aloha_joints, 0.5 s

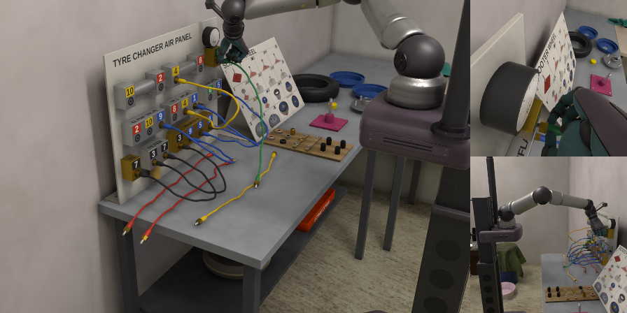R joints 41 70 71 74 80 -78 -41, 707 -150 1105, 42 13 -90, -7 -98 -18, 0, tips 13 36 105, 18 58 109, 7 45 62, -10 43 56, -22 42 51. Torso joints 840. Base. Camera -173 1310 1616, 44 -78 -45, -87 -50 1
[0.724, 1.216, 1.237, 1.299, 1.389, -1.359, -0.719, 0.00, 0.013, 0.036, 0.105, 0.018, 0.058, 0.109, 0.007, 0.045, 0.062, -0.010, 0.043, 0.056, -0.022, 0.042, 0.051, 0.840, 0.000, 0.000, 0.000]

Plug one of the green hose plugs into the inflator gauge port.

[0.673, 1.236, 1.229, 1.208, 1.391, -1.355, -0.764, 0.00, 0.019, 0.054, 0.094, 0.023, 0.038, 0.094, 0.007, 0.045, 0.063, -0.010, 0.043, 0.056, -0.021, 0.041, 0.051, 0.840, -0.001, 0.000, -0.001]
